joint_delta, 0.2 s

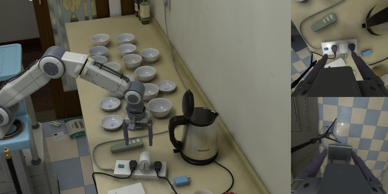R joints -36 23 108 0 49 36, 607 51 178, 0 0 -100, 0 -100 0, 80. L joints 68 43 76 -4 61 95, 459 676 160, -6 3 -100, 33 95 1, 80. Torso joints 759. Camera 1640 454 1199, -80 17 -57, 24 97 -4

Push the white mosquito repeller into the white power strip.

L499441542501520500500
